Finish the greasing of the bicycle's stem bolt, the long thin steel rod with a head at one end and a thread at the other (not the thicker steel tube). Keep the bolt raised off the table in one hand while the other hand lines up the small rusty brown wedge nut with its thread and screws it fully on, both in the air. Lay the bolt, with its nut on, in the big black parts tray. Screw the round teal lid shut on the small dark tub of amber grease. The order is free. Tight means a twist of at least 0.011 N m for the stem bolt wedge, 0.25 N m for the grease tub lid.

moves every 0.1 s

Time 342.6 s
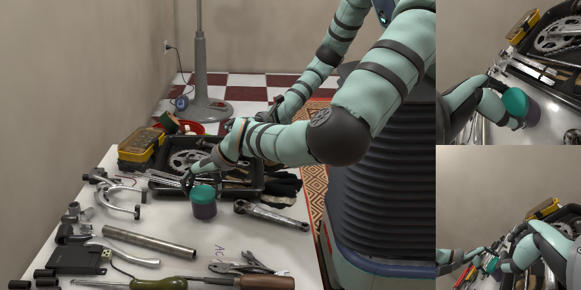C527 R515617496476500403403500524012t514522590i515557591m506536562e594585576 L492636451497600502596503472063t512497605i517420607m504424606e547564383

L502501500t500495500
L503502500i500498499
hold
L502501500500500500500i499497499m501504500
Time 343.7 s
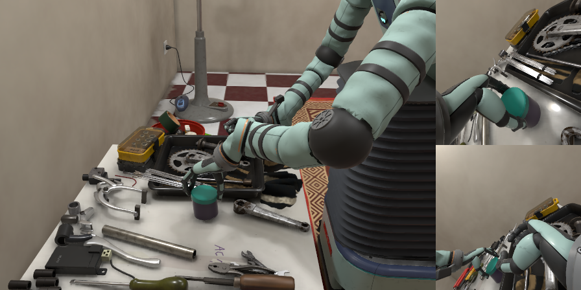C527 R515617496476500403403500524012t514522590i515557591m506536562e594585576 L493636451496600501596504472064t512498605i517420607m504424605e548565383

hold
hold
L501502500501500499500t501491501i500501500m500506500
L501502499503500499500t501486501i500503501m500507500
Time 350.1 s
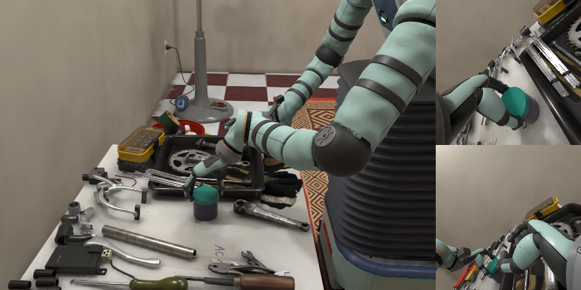C527 R515617496476500403403500524012t514522590i515557591m506536562e594585576 L494637451499600499598501520062t513497605i518421607m504424606e552575392

L502500500500500503500
L501500500499500502500
hold
L499500500
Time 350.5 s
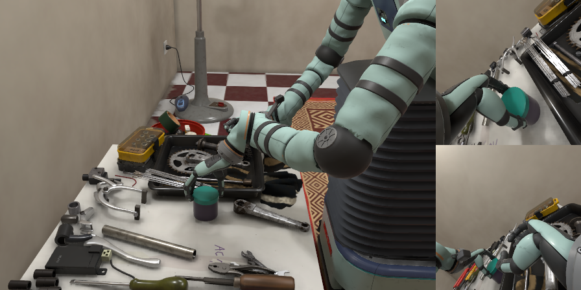C527 R515617496476500403403500524012t514522590i515557591m506536562e594585576 L494637451496600498598504520062t513497605i518421607m504424606e553575392

hold
hold
L500500500501500499500
hold
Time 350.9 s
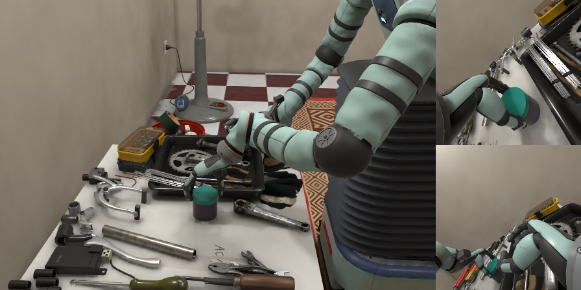C527 R515617496476500403403500524012t514522590i515557591m506536562e594585576 L493637451497600499598503520062t513497605i518421607m504424606e553575392

L500501500500500500500
hold
L501500500
Le496498499
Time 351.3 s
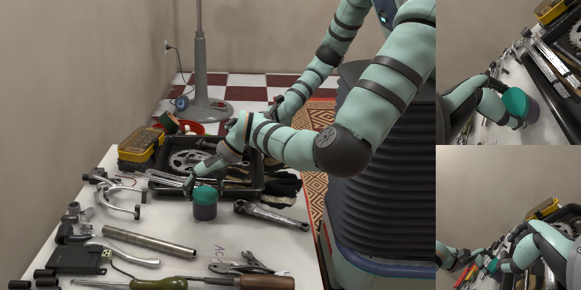C527 R515617496476500403403500524012t514522590i515557591m506536562e594585576 L493637451497600499598503520062t513497605i518421607m504424606e553575392

hold
L501500500499499501500
L501500500499495501500
L501500500500491500500
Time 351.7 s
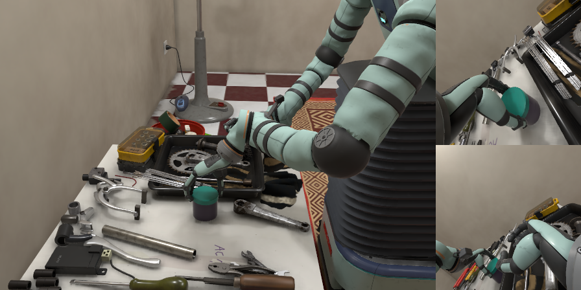C527 R515617496476500403403500524012t514522590i515557591m506536562e594585576 L493637451496600498597504525062t513497605i518421607m504424606e552575393

L500500500500493500500
hold
L499501500500500499500
L499501500501500498500
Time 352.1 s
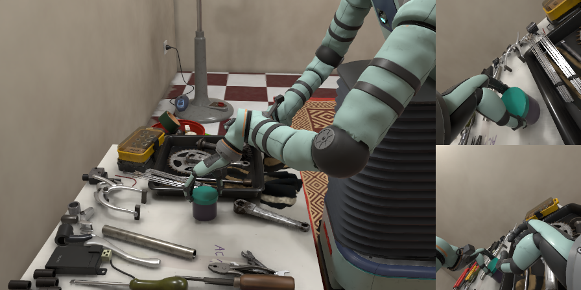C527 R515617496476500403403500524012t514522590i515557591m506536562e594585576 L493637451498600498596503529062t513497605i518421607m504424606e553577395

L500501500501500497500
L500502499
L500503499500500499500
L501503500500500499500t501486500i500502500m499507499
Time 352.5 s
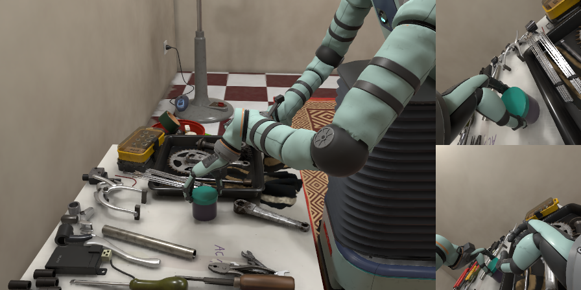C527 R515617496476500403403500524012t514522590i515557591m506536562e594585576 L493637451500600499596500529062t513497605i518421607m504424606e552576395

L501504500
hold
hold
L502501499500500502500
L502499500499499504500
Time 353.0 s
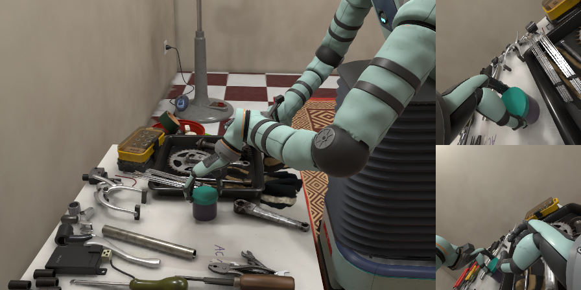C527 R515617496476500403403500524012t514522590i515557591m506536562e594585576 L493637451498600499596502529062t513497605i518421607m503425605e552576395

L501500500499494503500
L501500500500491501500
L500500500500493501500
hold
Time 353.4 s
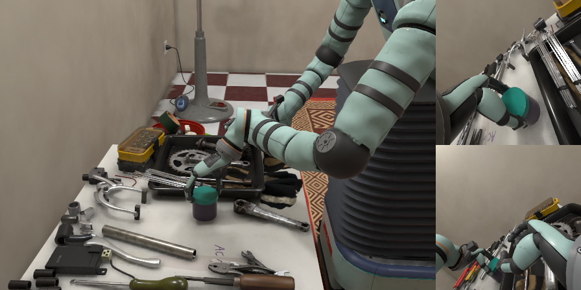C527 R515617496476500403403500524012t514522590i515557591m506536562e594585576 L493637451496600498592504539062t514497605i518421607m503425605e554579398

L500500500500500499500t499486500
L500500500501500497500
L499501499501500497500
hold
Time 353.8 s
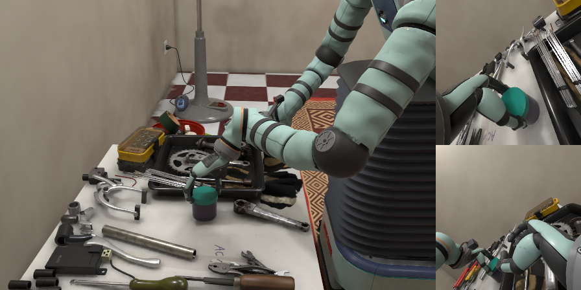C527 R515617496476500403403500524012t514522590i515557591m506536562e594585576 L493637451500600499592501539062t513497605i518421607m503425605e554579398

L500503500500500499500
L501504500500500499500e496497501
hold
hold
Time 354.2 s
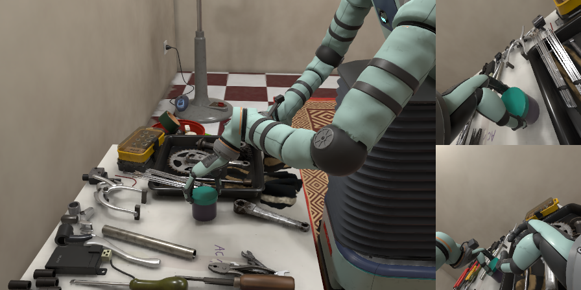C527 R515617496476500403403500524012t514522590i515557591m506536562e594585576 L493637451500600499592500539062t513497605i518421607m503425605e553578398

hold
hold
L502501500500500502500
L502499500499499504500
L502500500499495503500
